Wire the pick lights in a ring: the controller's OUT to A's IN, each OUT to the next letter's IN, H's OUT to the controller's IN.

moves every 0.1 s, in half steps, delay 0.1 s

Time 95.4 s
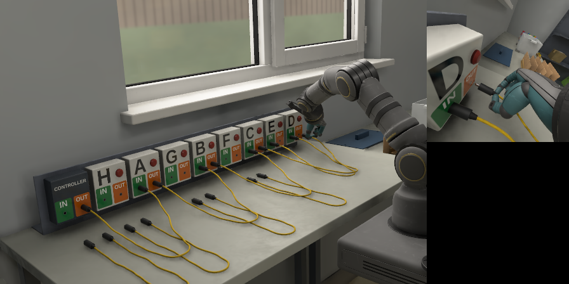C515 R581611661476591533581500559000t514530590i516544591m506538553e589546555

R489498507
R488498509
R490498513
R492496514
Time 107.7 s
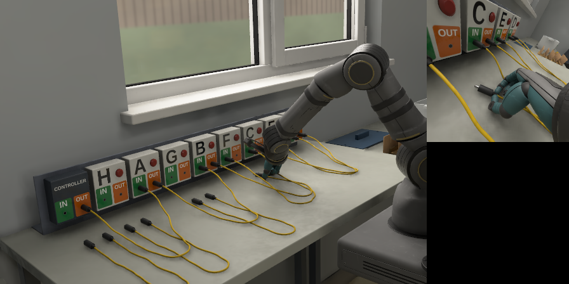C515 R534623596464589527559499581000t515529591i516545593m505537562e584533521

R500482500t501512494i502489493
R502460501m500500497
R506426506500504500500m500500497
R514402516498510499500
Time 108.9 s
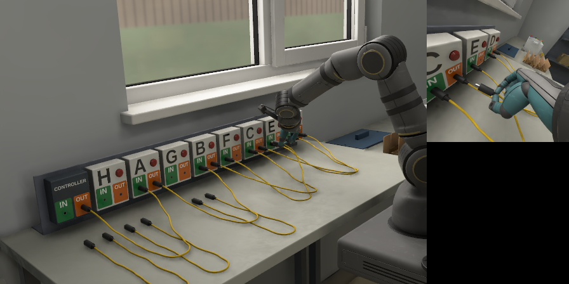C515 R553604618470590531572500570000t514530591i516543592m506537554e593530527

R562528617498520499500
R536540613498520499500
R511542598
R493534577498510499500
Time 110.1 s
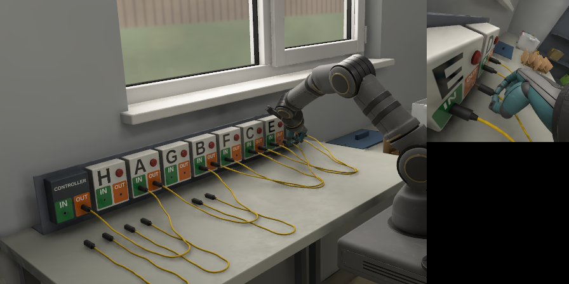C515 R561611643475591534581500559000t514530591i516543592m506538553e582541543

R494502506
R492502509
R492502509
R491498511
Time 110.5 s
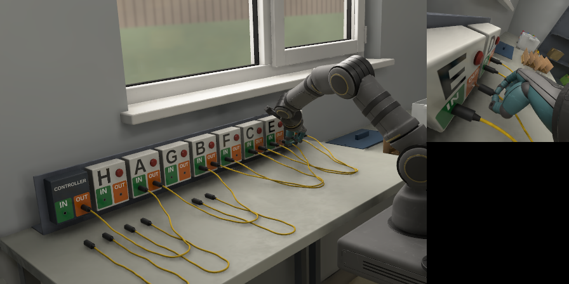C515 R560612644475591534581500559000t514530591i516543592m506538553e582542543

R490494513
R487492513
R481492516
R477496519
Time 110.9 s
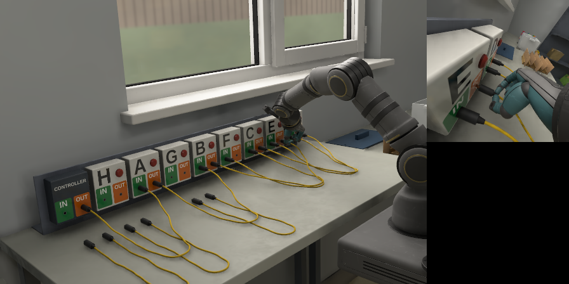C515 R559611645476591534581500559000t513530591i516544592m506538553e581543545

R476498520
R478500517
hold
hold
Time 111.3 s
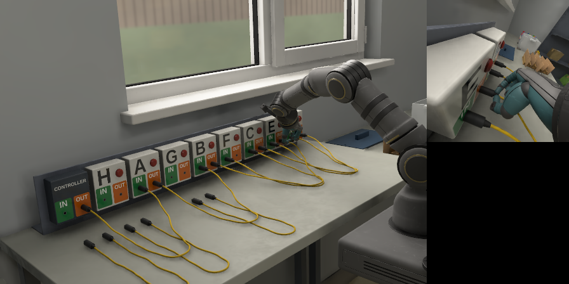C515 R558611647476591534581500558000t512531591i516544592m506538553e581545546

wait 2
R491500504500498500500t504510495i502491494
R497500498t503503497i500499497m500499504
R499500495t503495499i499508499m500498505
R502498492t502492501i499511500m500499505
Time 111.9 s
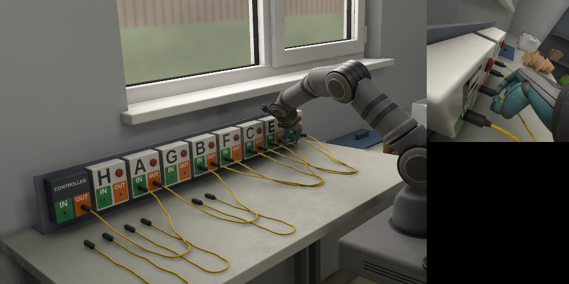C515 R558611647476591534581500559000t512531590i516545592m506537554e580545546

R511484486t502491501i499511500
R516468477i499507501m500501505
R516458451502500501500t500498500i499502500
R511458425502498501500
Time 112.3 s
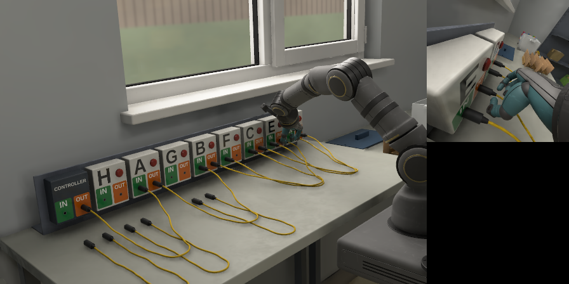C515 R558609645476591534581500559011t515523591i515556591m506536559e582543544

R503470399502498501500i500499500
R498482384502498501500
R492492378503498502500
R490498382503496502500
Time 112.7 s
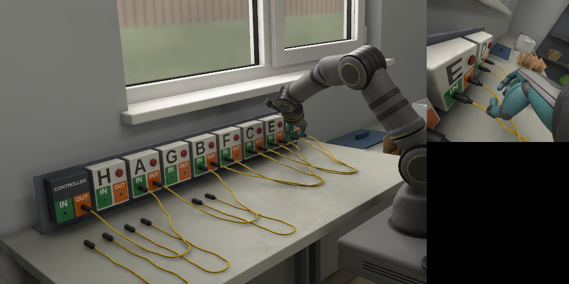C515 R559604632475590535580499560011t514523591i514556591m506537562e587535534

R492500397
R493500419502496501500
R494500447
hold
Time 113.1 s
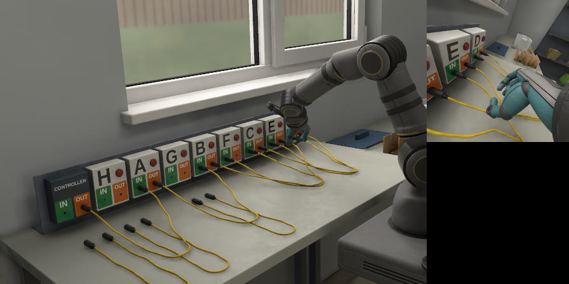C515 R558603615473589536579499561011t514523591i514556591m506537562e595529525

hold
hold
R500500500
hold
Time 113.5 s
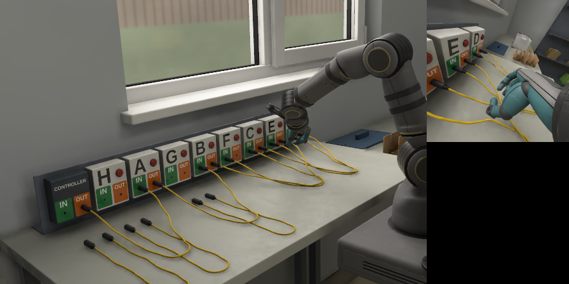C515 R557603612473589536579499562011t514523591i514556591m506537562e597528523

hold
B500505500
B500515500
B500526500
B500536500
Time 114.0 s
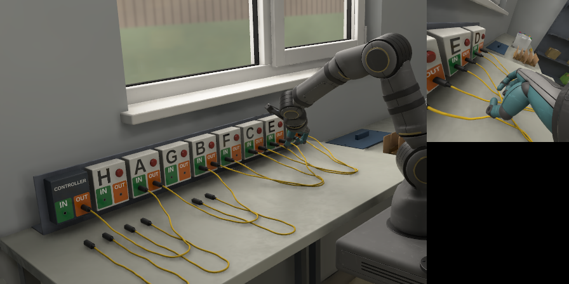C515 R555603610473589536579499562011t514523591i514556591m506537562e595528522

B500546499
B500554499
B500561499
B500566500
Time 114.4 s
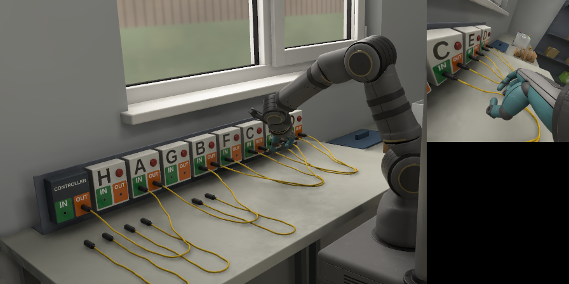C515 R541603596473589536579499562011t514523591i514556591m506537562e582528510

B500571500
B500573499
B500573499
B500571499
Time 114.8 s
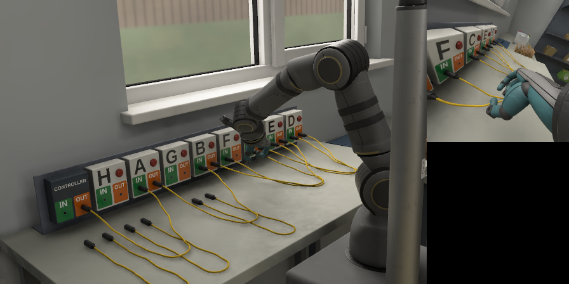C515 R520603576473589536579499561011t514523591i514556591m506537562e562528491

B500567500
B500563499
B500557499
B500549499
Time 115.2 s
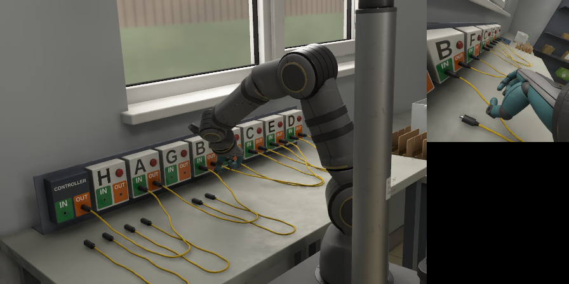C515 R500603558473589536579499561011t514523591i514556591m506537562e541528472

B500539500
B500529500
B500519500
hold
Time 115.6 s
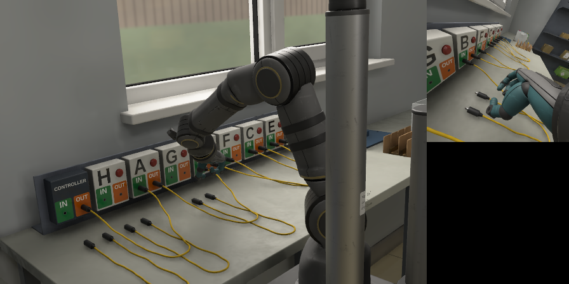C515 R489603548473589536579499561011t514523591i514556591m506537562e529528460

hold
hold
hold
hold
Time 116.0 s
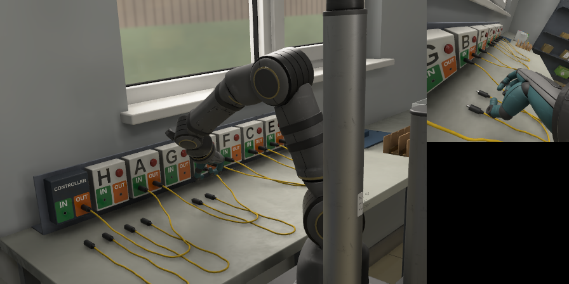C515 R489603547473589536579499561011t514523591i514556591m506537562e527528459

hold
hold
R495526501
R489554503
R484586504499500502500
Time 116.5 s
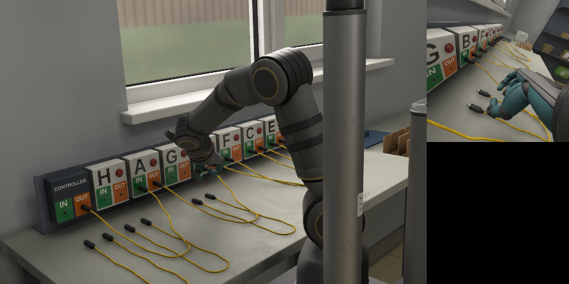C515 R488606547473589536579499561011t514523591i514556591m506537562e526529459

R484598504t500502500i500497500
R485592505t500505500i500495500
R491574504
R493546503i500495500
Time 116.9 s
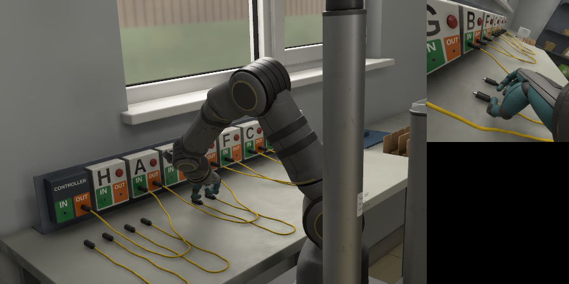C515 R486618548472589536579500561007t514525591i515553592m506537562e518532461

Ri500495500
R499510502500498500500t500501500i501495500
Rt500502500i501495500
Rt500503500i501495500
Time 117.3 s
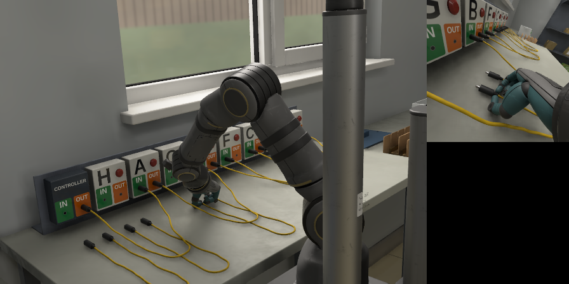C515 R485623548472589536579500561002t515528591i515548592m506537562e514535462

Rt500504500i500495500
Rt500501499i500498499
Rt501507497i501493496m500500498
R500498500t501511494i502490493m500500497
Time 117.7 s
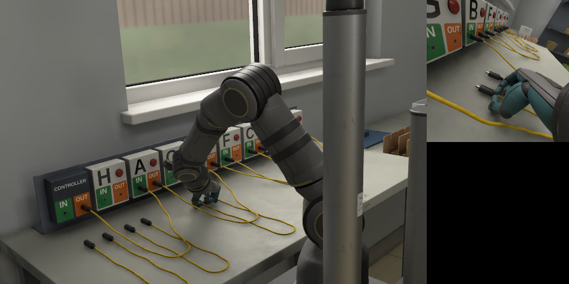C515 R485623548472589536579500562000t514529591i516545592m506537562e514535462

R500484500t501512494i502489493
R498468503498502499500t501508496i502492495m500500497
R487450518t501505498i501495498m500500497
R470438535497504498500
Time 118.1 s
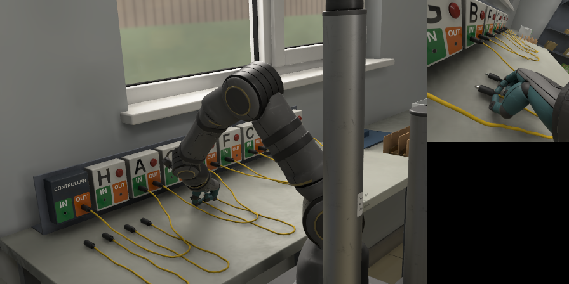C515 R485621548472589536579500562000t514530590i516544592m506537559e515534462

R452442553495504497500m500500497
R443456564495504497500i500494497
R445474560495504497500t501507497i500493496m500500498
R453488551t501508496i500492495m500500498
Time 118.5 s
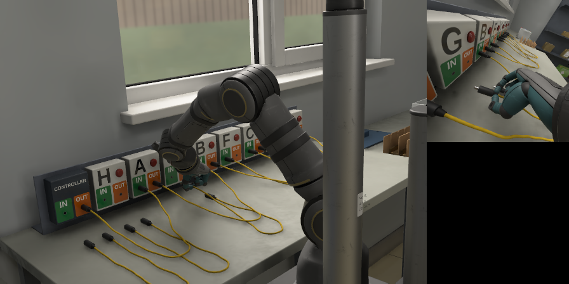C515 R478612556475590534580500560000t514530591i517544592m506537556e514536465

R471496534498502499500t501509495i501491494m500500498
R484498519t502510495i500490494m500500498
Rt502509496i500492495m500501498
Rt501506498i500495497
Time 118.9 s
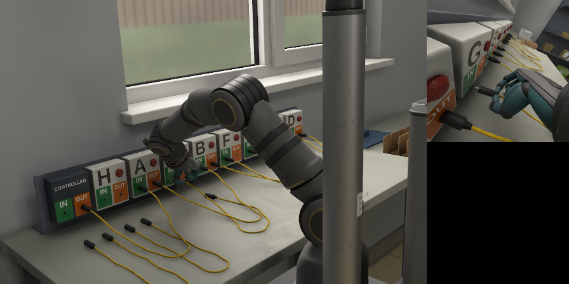C515 R473612561476591533581500559000t514530590i517544592m506537554e509540470

hold
hold
R501498503
R501496505
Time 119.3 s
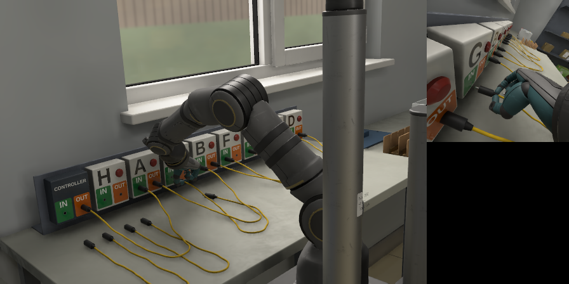C515 R473611561476591534581500559000t513530591i516544592m506538552e509540470

R500496507
R500496507
hold
hold
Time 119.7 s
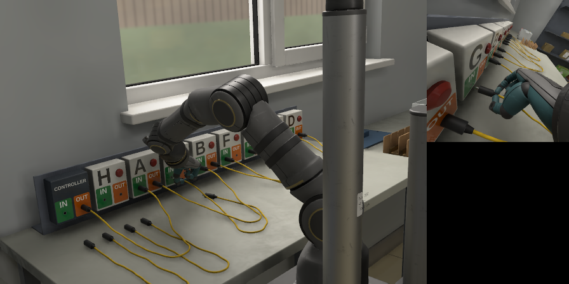C515 R473611562476591534581500559000t513530591i516544592m506538552e509541470

hold
R498498503
R496498507
R494498510
R494498510
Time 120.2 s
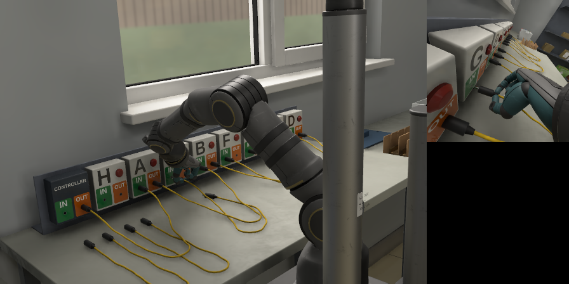C515 R473611562476591534581500559000t513530591i516544592m506538552e509541471

R489500510
R488500509
R485502510
R481502512
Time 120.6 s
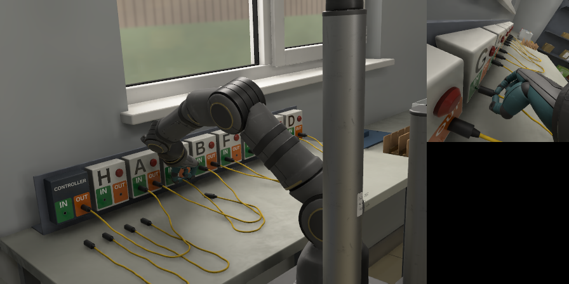C515 R472611563476591534581500559000t513530591i516544592m506538552e508542472

R479502515t502507497i501493496
R478500517t503508496i502492495
R479500515t503509495i502490494
Rt503509495i502489493
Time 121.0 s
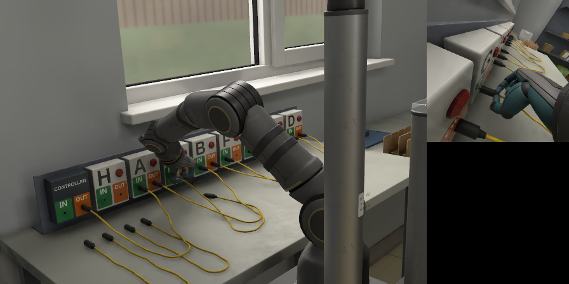C515 R470611565476591534581500558000t513531590i515545593m506538552e506544473

Rt503510495i502488493
Rt503511495i502487492
Ri502487492
hold
Rt503510495
R492498505t503506497i502492495m500499502
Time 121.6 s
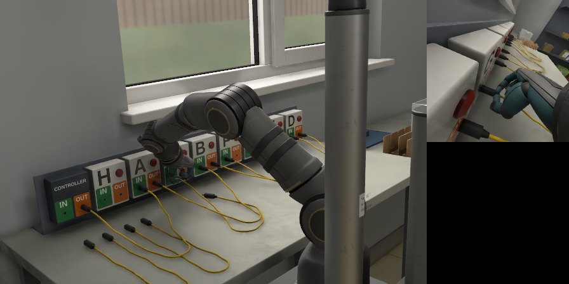C515 R470611565476591534581500558000t512531590i515546593m506538552e506545474

R497498501t502498500i500502498m500499505
R500498496t502492501i499509499m500498507
R503496495t501491501i498510499m500499507
R512484488t502491502i498509500m499500505
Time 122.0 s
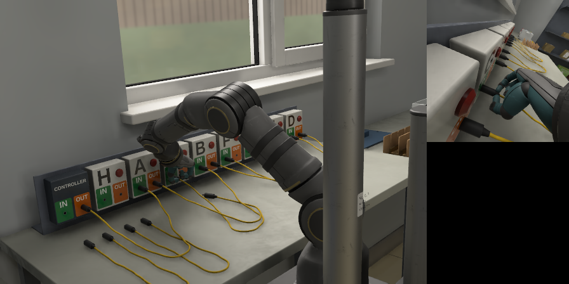C515 R469611565476591534581500559006t514526590i515552591m506536559e506544473

R525472482t501496500i499504500m500501504
R548462475t500499500
R572462469502498501500i500499500m500500501
R595476466t500501500
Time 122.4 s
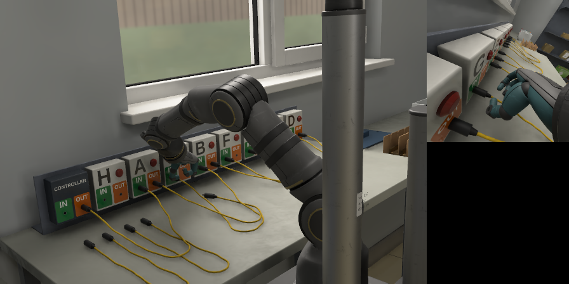C515 R473607562476591534581500559012t514522591i514557592m506537562e509541470

R607496466502498504500
R605526469502498504500
R590552475502498504500
R565564481
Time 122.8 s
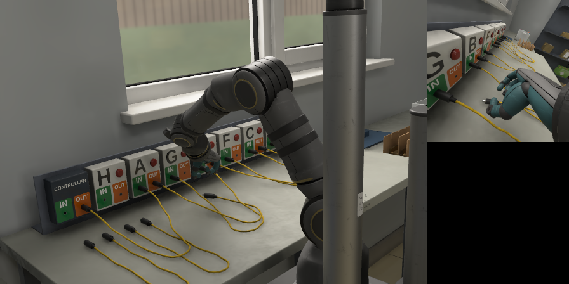C515 R489607557473590535580500560011t514523591i514556592m505537562e519532464

R543562486502496501500
R523544493
hold
hold
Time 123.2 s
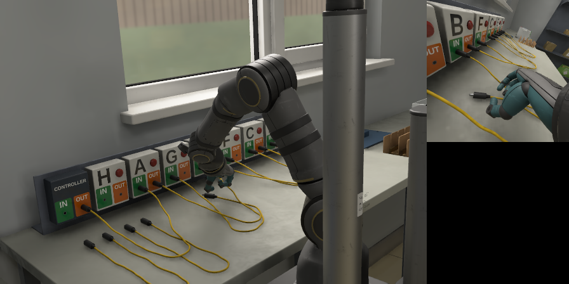C515 R495615555472589536579500561010t514523591i514556592m505537562e521531463

hold
hold
hold
R499506509500488500500
R500512516500474500500
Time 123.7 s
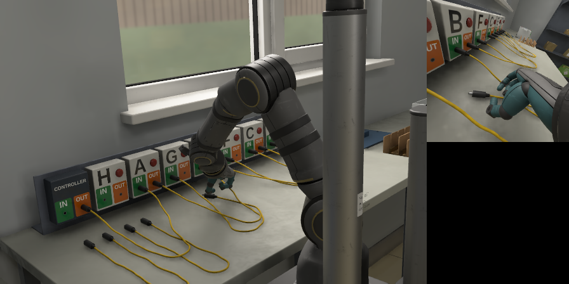C515 R496616555472589536579500562010t514523591i514556592m505537562e521531463

R500520523500462500500
R499526525500458500500
R498528520500458500500
R498526515502462501500t500502500i500497500
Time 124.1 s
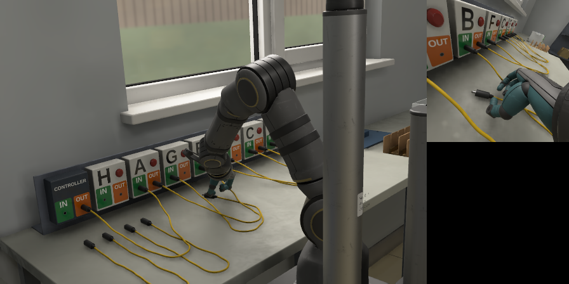C515 R495619558466589530566500575010t515523591i514556592m505537562e521532465

R498522508502472501500t500504500i501495500
R499516506
R498512503t500503500i501495500
Rt500502500i500495500
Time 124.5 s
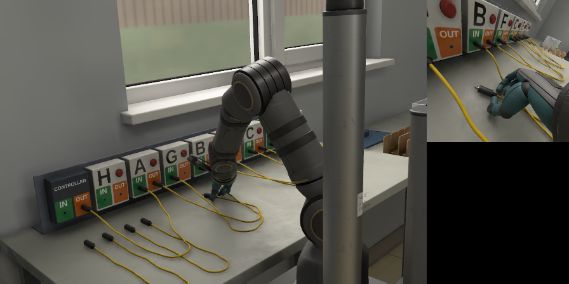C515 R495622559462589525555500584005t515526591i515552592m505536562e519533466

Rt500502500i500495500
Rt500502500i500495500
R500500500t500503500i501495500
Rt500504500i501495500
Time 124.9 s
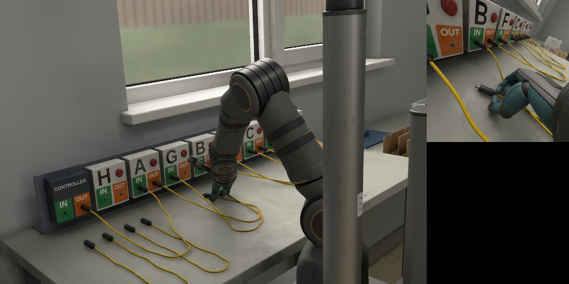C515 R495623559462589525554500584000t515528591i515546592m505536562e518533466

Rt500502499i500497499
Rt501507496i501493496m500500498
R502498501t501511494i502489493m500500497
R502482501t501512493i502489492
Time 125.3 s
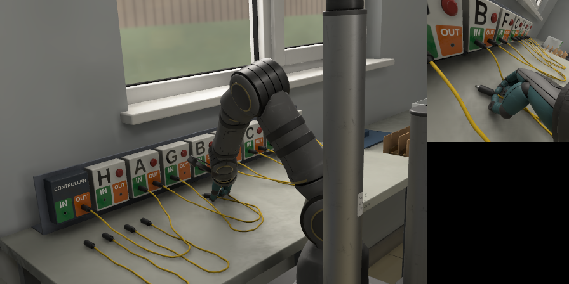C515 R494623559462589525554500584000t515530591i516544592m505536561e518533466

R502460501t501508496i502492495m500500497
R504426505498506499500t501506497i501495497m500500497
R512402514498510499500
R534402537497516498500m500500497
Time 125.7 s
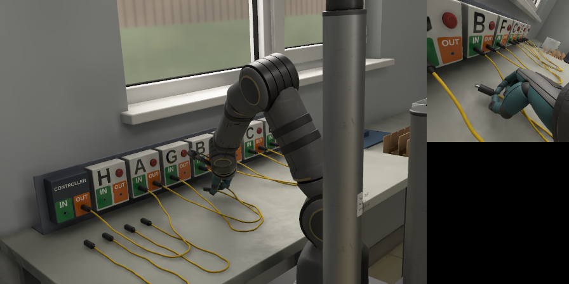C515 R495617559462589526556499583000t515530590i516544592m505537558e523531465

R556418562497520498500
R577448586497522498500
R588472599498524499500m500500498
R595488606498524499500
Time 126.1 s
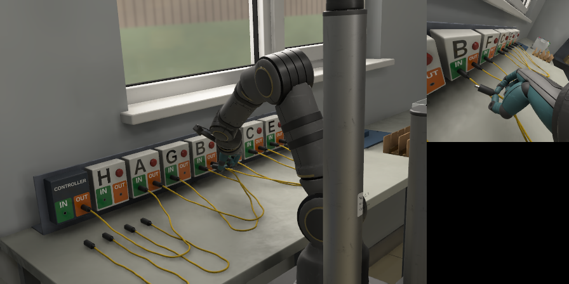C515 R503605568466590528564500577000t515530590i516544592m505537555e529529467

R596498609498524499500
R594504612498522499500m500501499
R584514616499522497500m500501499
R563528617499522497500t501507497i501494496
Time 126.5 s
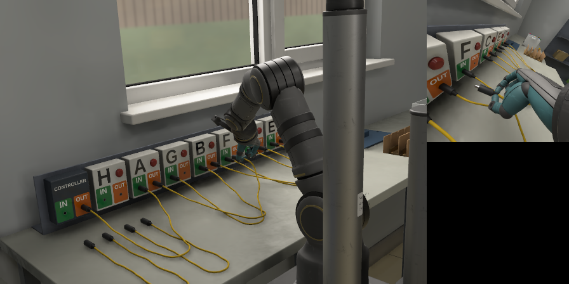C515 R517604585470590531573501569000t515530590i516544592m505537554e528533477

R537542613499522497500t501508496i501493495
R510542597500518500500t501509496i501492495
R490534575500512500500t501510495i500491494
R486520547t501511495i500490494
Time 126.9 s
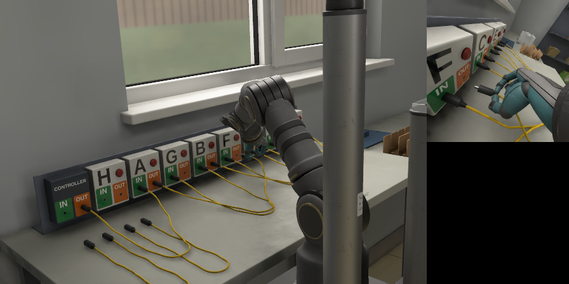C515 R523610602475591533580500560000t515530590i517544592m505538553e526544492

Rt502512494i502489493
hold
Rt501508496i501492495
Rt501505498i501495498m500500499
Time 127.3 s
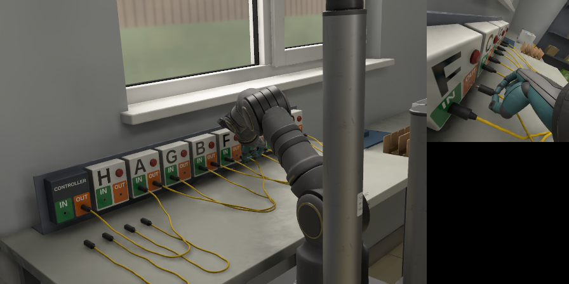C515 R522612606475591533581500559000t514530590i516544592m505538553e524551497

hold
Ri501495497
R496498502
R493496508
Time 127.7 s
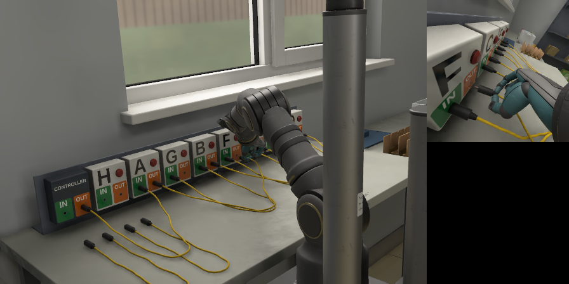C515 R522611606475591533581500559000t514530591i516544592m505538552e524551497

R489496510
R490496513500502500500
R490498513
R490500513
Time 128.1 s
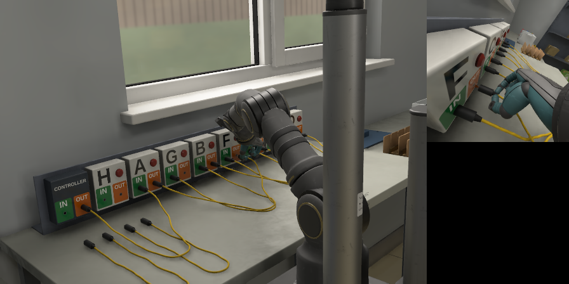C515 R520611608475591534581500558000t514530591i516544592m505538552e524553499

R486500512
R482500515t501507497i501494497
R476500516i502492496
R475500518t502509496i502491495
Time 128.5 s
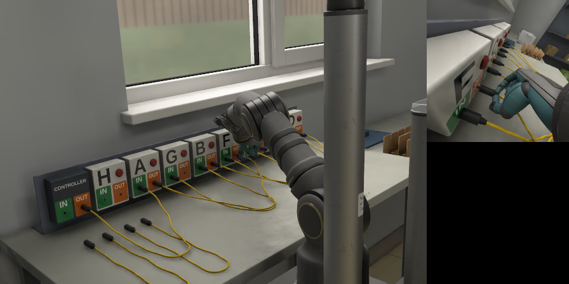C515 R519611609476591534582500558000t513530590i516545592m505538552e524554500

R477500514i502490494
Rt503510495i501489494
R485500510t503511494i502489493
hold
